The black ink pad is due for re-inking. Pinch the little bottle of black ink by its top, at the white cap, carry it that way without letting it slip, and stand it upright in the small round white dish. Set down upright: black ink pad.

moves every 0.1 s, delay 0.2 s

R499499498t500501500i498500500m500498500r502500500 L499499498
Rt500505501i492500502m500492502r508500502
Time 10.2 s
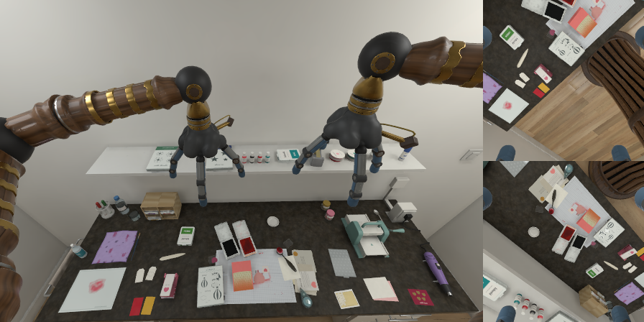C541 R565596350500600500400500498195t500390679i609500679m500609679r391500679e650526289 L471613363500600500600500502195t500610679i610500679m500390679r390500679e374559329

Rt500528508i482500505m500482505r518500505
Rt500528507i482500504m500482504r518500504
Rt500528506i482500504m500482504r518500504
Rt500529502i482500503m500482503r515500502
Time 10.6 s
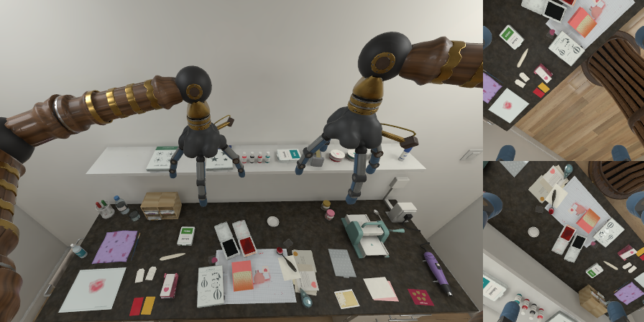C541 R565596350500600500400500498160t500414686i594500683m500594683r406500683e650526289 L471613363500600500600500502195t500610679i610500679m500390679r390500679e374559329

Rt500529500i482500502m500482502r512500501
Rt500528498i482500501m500482501r508500500
Rt500528495i482500500m500482500r506500499
Rt500524493i482500499m500482499r505500499
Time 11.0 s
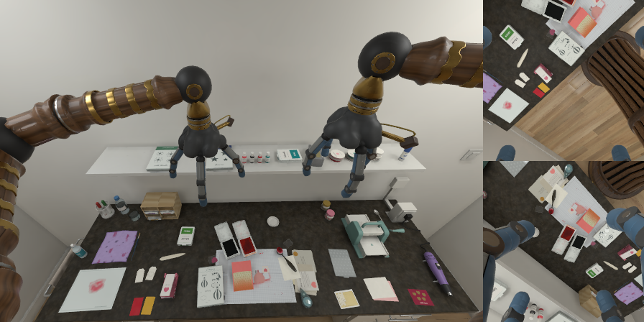C541 R565596350500600500400500498102t500450687i572500686m500572686r422500685e650526289 L471613363500600500600500502195t500610679i610500679m500390679r390500679e374559329

Rt500516493i482500498m500482498r505500498
Rt500507496i482500497m500482497r505500498
Ri482500496m500484497r505500498
Ri483500495m500486497r506500498
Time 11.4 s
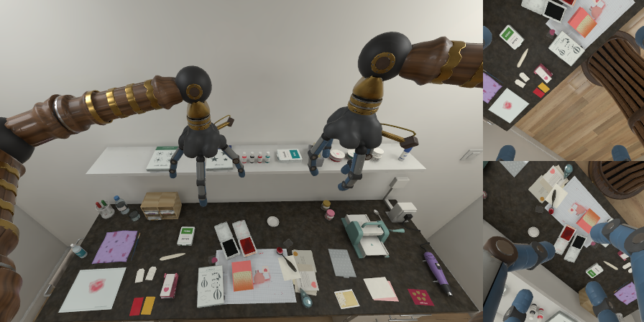C541 R565596350500600500400500498055t500475679i549500684m500549684r429500683e650526289 L471613363500600500600500502195t500610679i610500679m500390679r390500679e374559329

Ri483500495m500487498r506500498
Ri484500494m500488498r506500498
R498498497i484500493m500488497r505500498
Ri484500492m500492498
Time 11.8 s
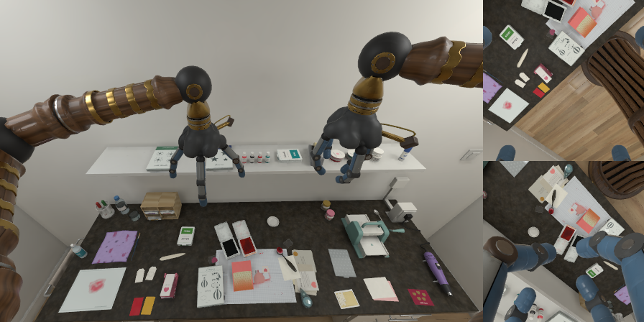C541 R565596350500600500400500498038t500475679i528500678m500533681r437500680e650526289 L471613363500600500600500502195t500610679i610500679m500390679r390500679e374559329

R498499497i485500491
Ri486500491r501500500
Ri486500490
Ri487500489 L499500499
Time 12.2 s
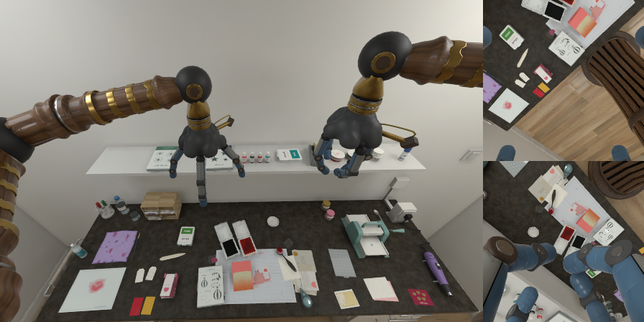C541 R564595350500600500400500498030t500475679i509500667m500525679r440500679e650525289 L471613363500600500600500502195t500610679i610500679m500390679r390500679e374559329

R499504499i488500489e498506504 L499505499e501507501
R499512499i488500488e498514504 L499512498e501514501
R499520498i489500488e499521504 L499519498e501521501
R499524498i490500487e499523504 L499524499e500524501
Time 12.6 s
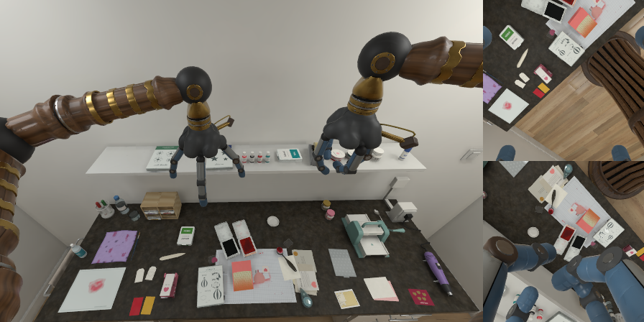C541 R565596350500600500400500498030t500475679i493500653m500525679r440500679e649525289 L471614363500600500600500502195t500610679i610500679m500390679r390500679e374559330

R499523499i491500487e499523504 L499524499e501524501
R499521499i491500487e499523504 L499522498e501523501
R499519498i492500486e499522504 L499519498e501521501
R499514497i493500486e498519503 L499514498e501518501
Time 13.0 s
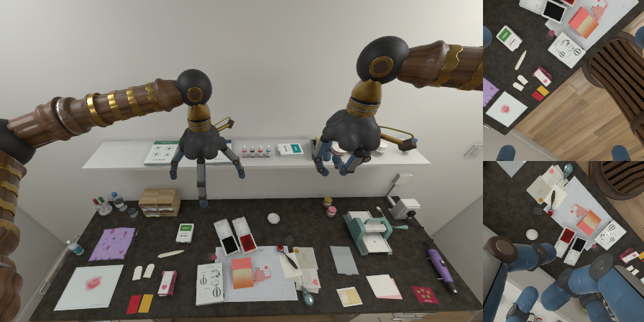C541 R565597350500600500400500498030t500475679i481500637m500525679r440500679e650526289 L471615363500600500600500502195t500610679i610500679m500390679r390500679e374560329

R499506498i495500487e498512502 L498506498e501511501
Ri497500490e498505503
Ri499500492
Ri500500493
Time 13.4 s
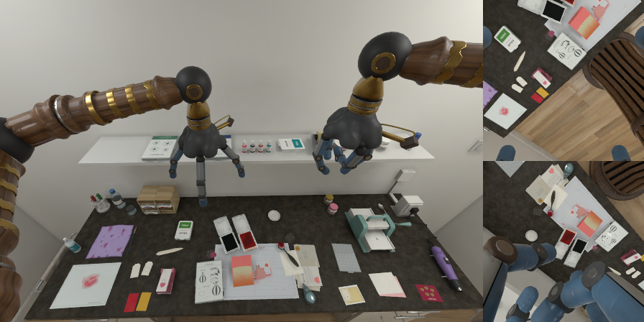C541 R565595350500600500400500498030t500475679i474500621m500525679r440500679e649525289 L471613363500600500600500502195t500610679i610500679m500390679r390500679e374559329

Ri501500495
R498500499
R495502506501498501500
R491505514502495502500
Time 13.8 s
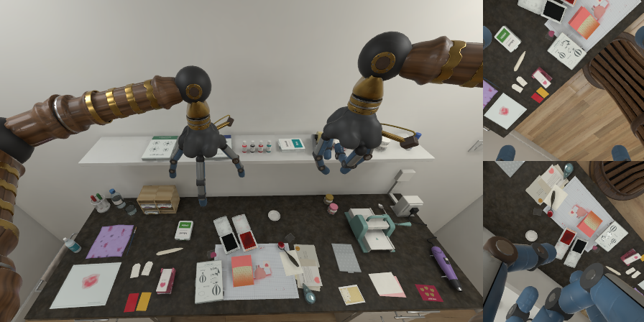C541 R564596350500600500400500498030t500475679i474500614m500525679r440500679e649525289 L471613363500600500600500502195t500610679i610500679m500390679r390500679e374559329

R487508522503492504500
R483511528504490506500
R482513531505488507500
R482512531506486507500
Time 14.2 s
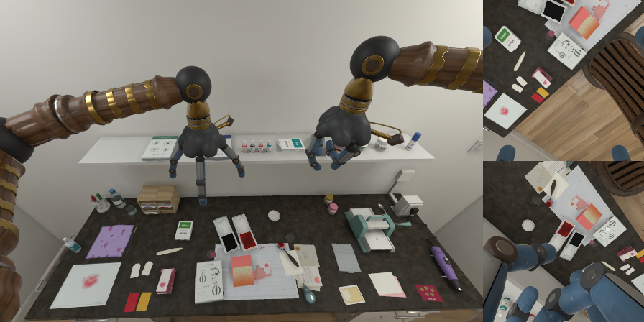C541 R559599360494600503401494487030t500475679i474500614m500525679r440500679e648532296 L471613363500600500600500502195t500610679i610500679m500390679r390500679e374559330

R483512530507486508500
R484512529508486508500e498534517
R484511527508486507500e498534516
R484510526509486507500
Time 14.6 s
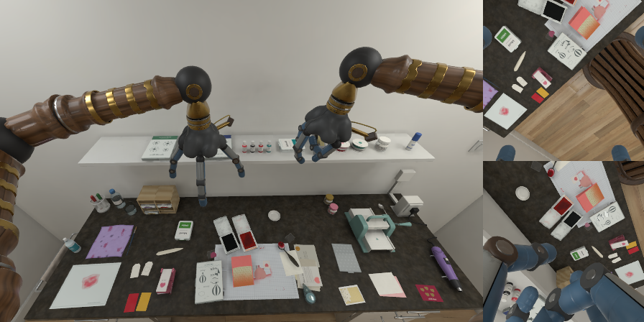C541 R552605374481598509407485465030t500475679i474500614m500525679r440500679e647544304 L471613363500600500600500502195t500610679i610500679m500390679r390500679e374559329

R485511527509486507500
R485511527510486507500
R485510527510486506500
R485510527511487506500
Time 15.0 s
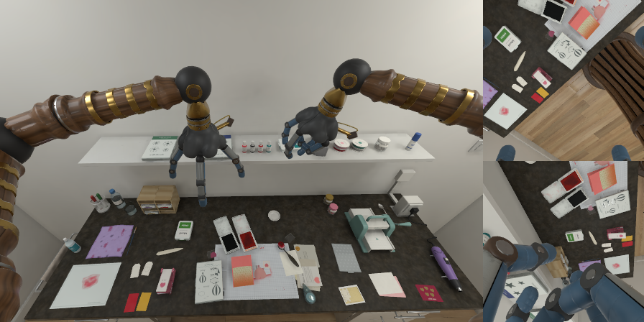C541 R545610387469594515419482444030t500475679i474500614m500525679r440500679e646557309 L471614363500600500600500502195t500610679i610500679m500390679r390500679e374559329

R484511527511487506500
R484511527511487506500
R484512529512488506500
R483513531513488505500
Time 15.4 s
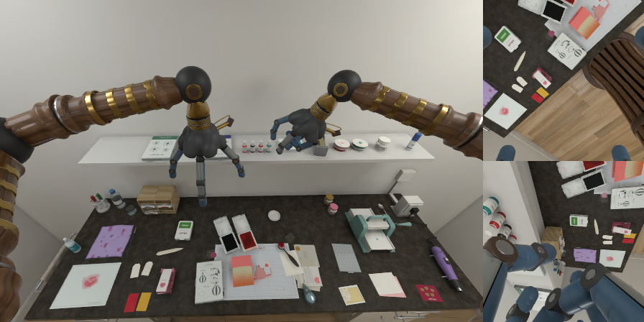C541 R538615400457588521435485426030t500475679i474500614m500525679r440500679e643569314 L471613363500600500600500502195t500610679i610500679m500390679r390500679e374559329

R481514533513488505500
R480514536512489505500
R481513535510492504500
R482512531508495502500
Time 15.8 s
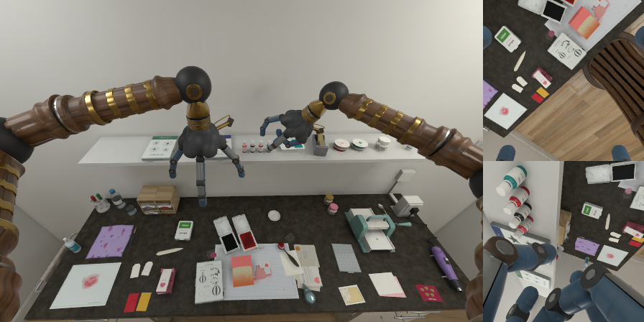C541 R529621415446580526450495413030t500475679i474500614m500525679r440500679e636580320 L471613363500600500600500502195t500610679i610500679m500390679r390500679e374559329

R485509525505498501500
R488506518
R493502509
hold
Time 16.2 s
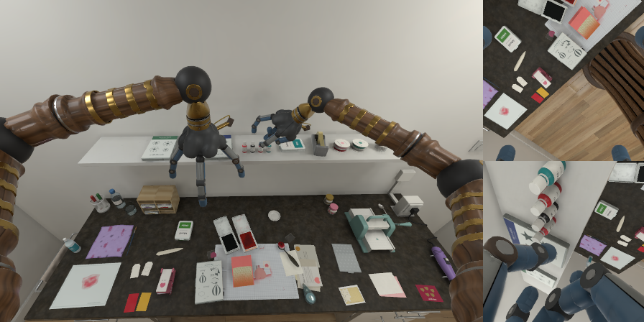C541 R523626427443577528455499411030t500475679i474500614m500525679r440500679e628585326 L471614363500600500600500502195t500610679i610500679m500390679r390500679e374559329

hold
hold
hold
hold
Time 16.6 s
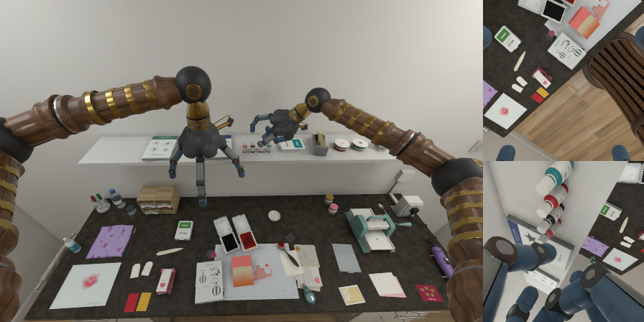C541 R523626428443577529455500411030t500475679i474500614m500525679r440500679e628585326 L471613363500600500600500502195t500610679i610500679m500390679r390500679e374559329

R495502506
R490505514
R486507521
R484509525
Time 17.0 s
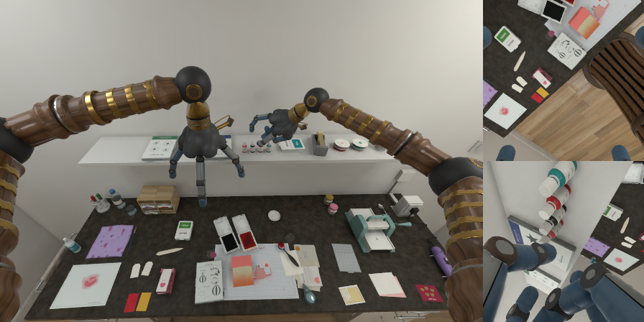C541 R521628432443577529455500411030t500475679i474500614m500525679r440500679e625585329 L471613363500600500600500502195t500610679i610500679m500390679r390500679e374559329

R485512524
R487514519
R493516511
R498517503
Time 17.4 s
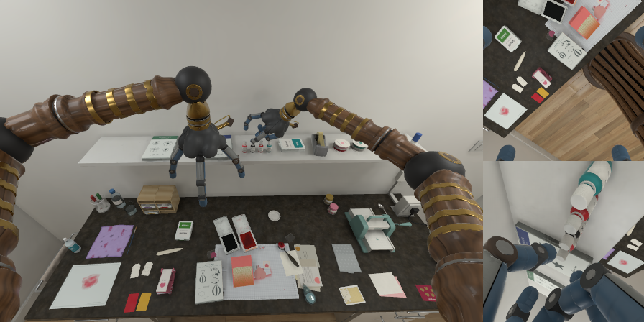C541 R515633442443577528455499411030t500475679i474500614m500525679r440500679e614587335 L471614362500600500600500502195t500610679i610500679m500390679r390500679e374559328

R500514499
R501510498 L501499498
hold
R500500498
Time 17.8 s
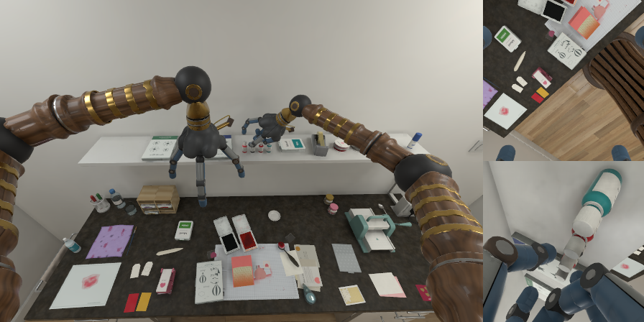C541 R514640443443577529455500411030t500475679i474500614m500525679r440500679e612590336 L471613362500600500600500502195t500610679i610500679m500390679r390500679e374559329

R499499498
hold
Rt500504501m500497500
hold
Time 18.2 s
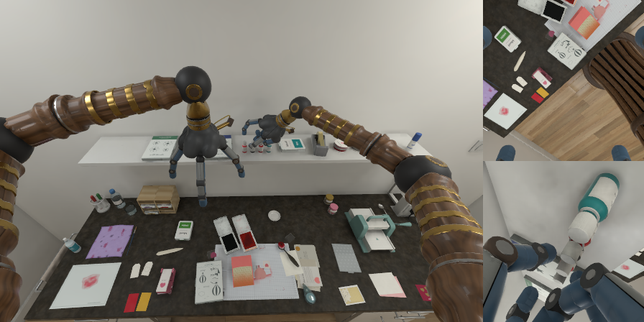C541 R514640443443577529455500411030t500475679i474500614m500525679r440500679e613590335 L471614363500600500600500502195t500610679i610500679m500390679r390500679e374559329

Rt500504501m500497500
Rt500505500m500497500
Rt500506499m500497500
Rm500497500
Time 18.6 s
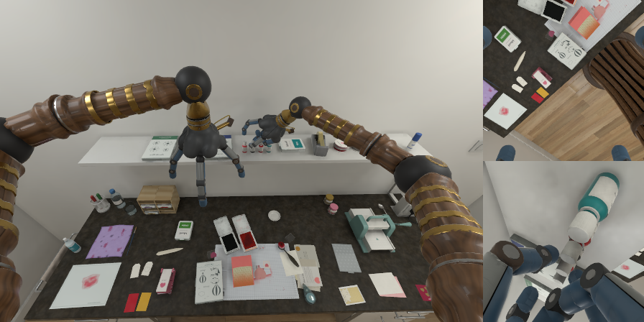C541 R514640443443577529455500411021t500480680i474500614m500521679r440500679e613590335 L471613363500600500600500502195t500610679i610500679m500390679r390500679e374559329

Rm500497500
Rm500497500
Rm500497500
Rt500501500m500497500
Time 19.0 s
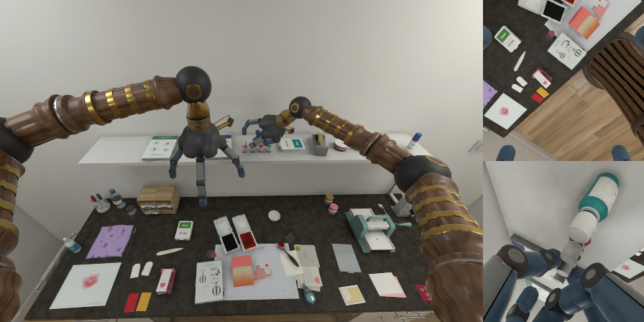C541 R514640443443577529455500411014t500485679i474500614m500518679r440500679e613590335 L471614363500600500600500502195t500610679i610500679m500390679r390500679e374559329

Rm500497500
Rt500502499m500496499
Rt500503498m500494498
Rt500504498m500494497
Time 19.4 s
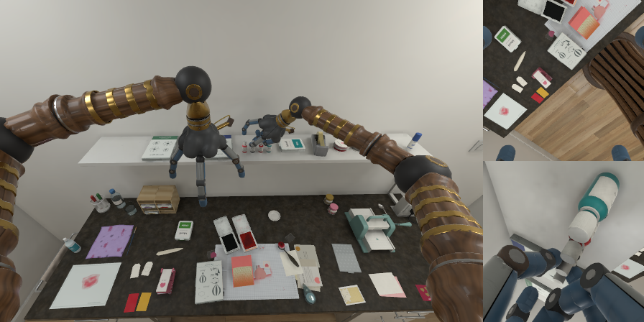C541 R514640443443577529455500411013t500485680i474500614m500517680r440500679e613590335 L471613363500600500600500502195t500610679i610500679m500390679r390500679e374559329

Rt500504498
R500499499
hold
hold
R500492499
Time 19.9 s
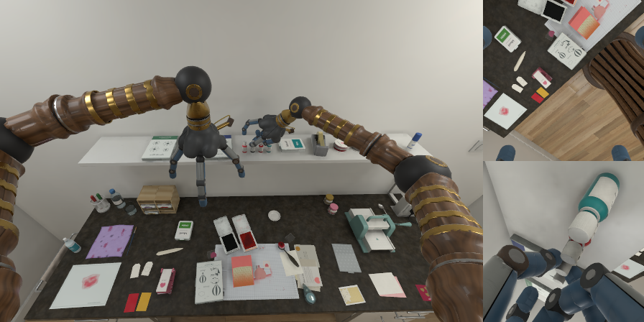C541 R514640444443577529455500411011t500485679i474500614m500516680r440500679e613590335 L471614363500600500600500502195t500610679i610500679m500390679r390500679e374559329

R500485498
R501479493
R503478486
R506484473
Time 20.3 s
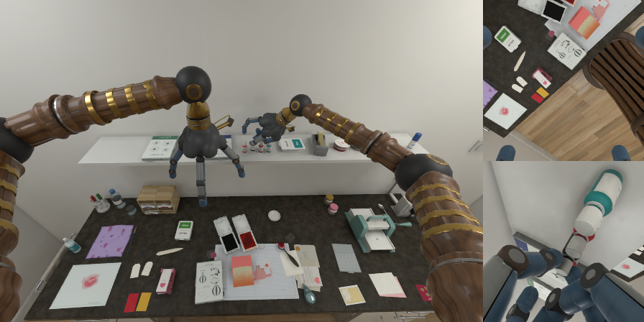C541 R514636443443577529455500411011t500485679i474500614m500516680r440500679e614587335 L471614362500600500600500502195t500610679i610500679m500390679r390500679e374559329

R510492461e525505483
R512497452500501500500
R513501449500503500500 L501499498
R515510449499505500500
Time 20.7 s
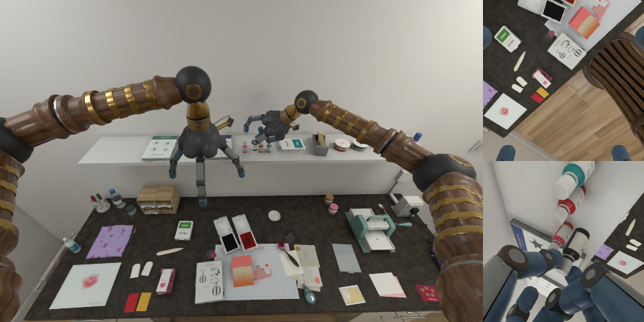C541 R518631430444577530454501411011t500485679i474500614m500516680r440500679e626587327 L471613362500600500600500502195t500610679i610500679m500390679r390500679e374559329

R515520453499506500500
R515531463499507500500
R515541474499509501500
R515548485499510500500
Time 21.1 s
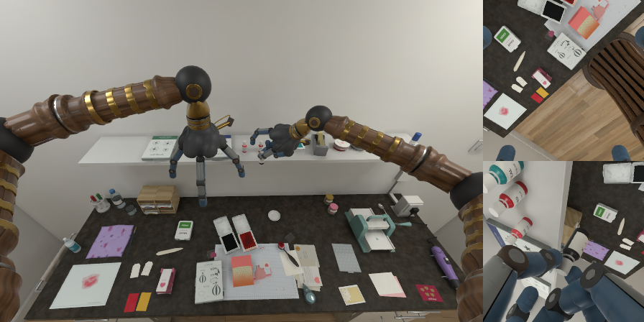C541 R524637410447577535446501416011t500485679i474500614m500516680r440500679e640592314 L471613363500600500600500502195t500610679i610500679m500390679r390500679e374559329

R513550493499510500500
R512551498500511500500
R512551499500511500500
R512550500500512499500
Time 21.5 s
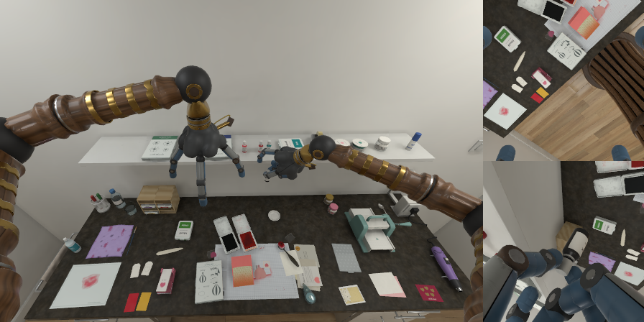C541 R531658405452577542434500425011t500485679i474500614m500516680r440500679e642606305 L471613363500600500600500502195t500610679i610500679m500390679r390500679e374559329

R512550502500513499500
R512550503500513499500
R512550503501513499500e484537486
R511550505501513500500e482536487
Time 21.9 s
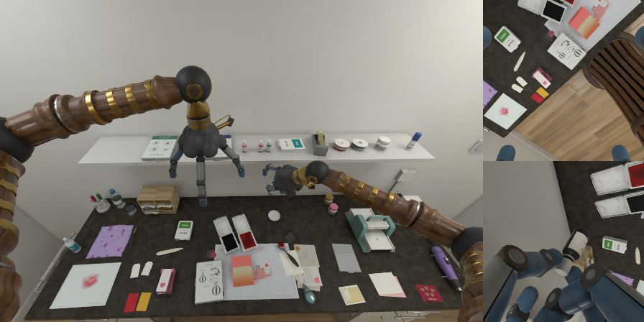C541 R537681407460577550421499439011t500485679i474500614m500516680r440500679e638623297 L471613363500600500600500502195t500610679i610500679m500390679r390500679e374559329

R512550506500512500500e479536488
R512550507500512499500e477534489
R512550507501512499500e475531491
R512550508501511499500e474529493
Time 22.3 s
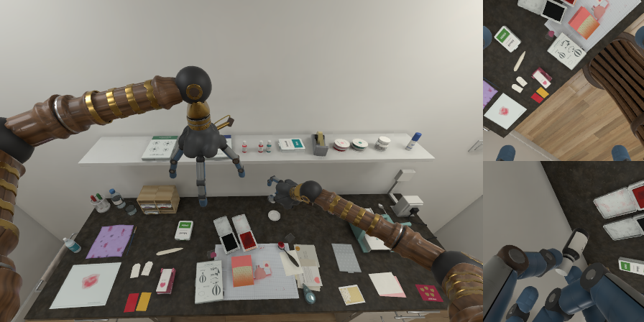C541 R543704410470577556411499454011t500485679i474500614m500516680r440500679e630638291 L471613363500600500600500502195t500610679i610500679m500390679r390500679e374559329

R513549509500510499500e473527495
R513549509500509499500e473524498
R512549509501508499500e473520500
R513549509501507500500e473516504
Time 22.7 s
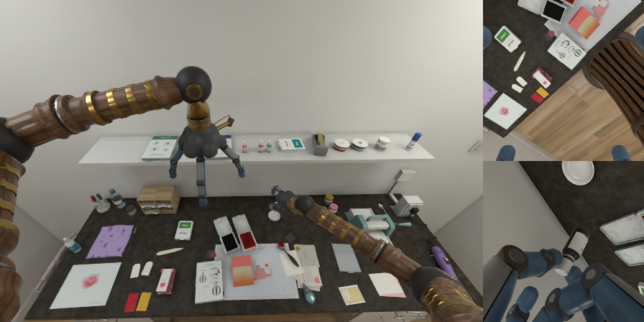C541 R548727414480577560405499468011t500485679i474500614m500516680r440500679e620650288 L471613363500600500600500502195t500610679i610500679m500390679r390500679e374559329

R513547509501505500500e475511508
R512542508e478507511
R510536506e481504514
R509527505e484501514
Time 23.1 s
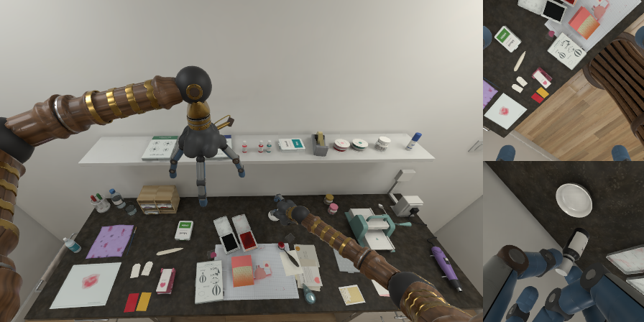C541 R554749418484577562403499476011t500485679i474500614m500516680r440500679e610655290 L471614363500600500600500502195t500610679i610500679m500390679r390500679e374559329

R507519504e487500513
R504509502500501499500e491499509
hold
R500499499
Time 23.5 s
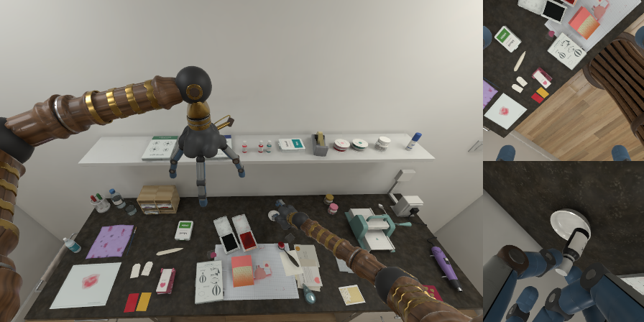C541 R557760421485577562403500477011t500485679i474500614m500516680r440500679e605656293 L471614363500600500600500502195t500610679i610500679m500390679r390500679e374559329

R500499498
hold
R499499502
R497501510
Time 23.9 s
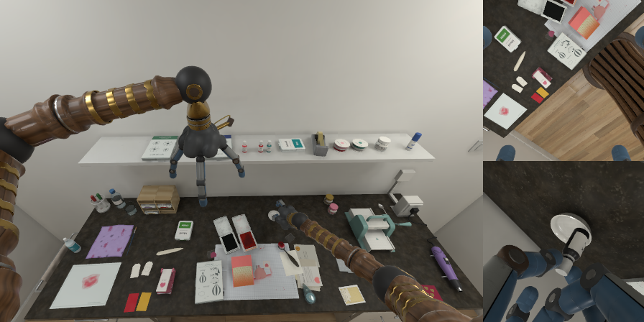C541 R558760421486577562403500477011t500485679i474500614m500516680r440500679e605656293 L471613363500600500600500502195t500610679i610500679m500390679r390500679e374559329

R495503517
R492505521
R492507521
R494509517
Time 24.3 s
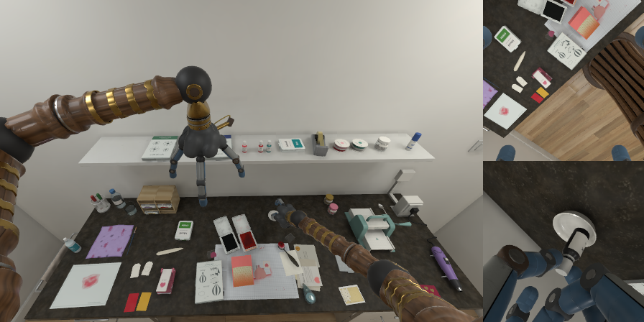C541 R556762427486577562403500477011t500485679i474500614m500516680r440500679e599654301 L471613363500600500600500502195t500610679i610500679m500390679r390500679e374559329

R496511511
R498512505
R499511501
R500508498
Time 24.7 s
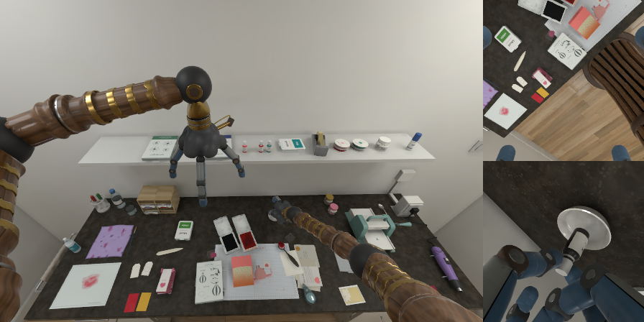C541 R554767434485577562403500477011t500485679i474500614m500516680r440500679e589651309 L471614363500600500600500502195t500610679i610500679m500390679r390500679e374559329

R500505498
hold
hold
hold
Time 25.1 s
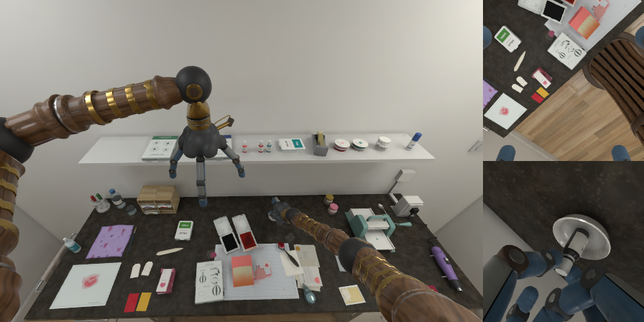C541 R554771435486577562403500477011t500485679i474500614m500516680r440500679e585651312 L471613363500600500600500502195t500610679i610500679m500390679r390500679e374559329

hold
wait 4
Rt500496500m500503500
hold
Rt500495500m500503500
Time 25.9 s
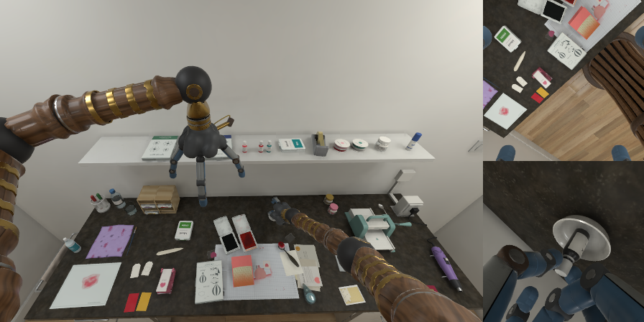C541 R554771435486577562403500477012t500485679i474500614m500516680r440500679e585651312 L471613363500600500600500502195t500610679i610500679m500390679r390500679e374559329

Rt500495500m500503500
Rt500495500m500503500
Rt500495500m500503500
Rt500495500m500503500
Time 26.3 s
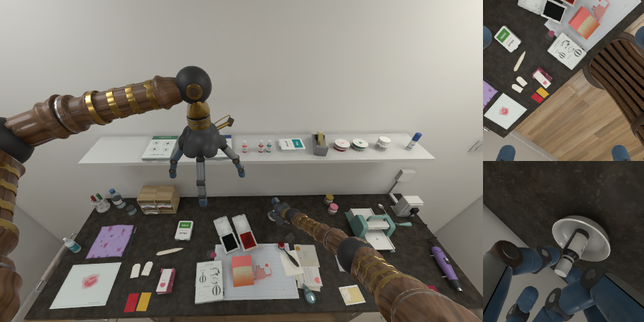C541 R554771435486577562403500477022t500478679i474500614m500519679r440500679e585651312 L471613363500600500600500502195t500610679i610500679m500390679r390500679e374559329

Rt500495500m500503500
Rt500496500m500503500
Rm500503500
Rm500503500
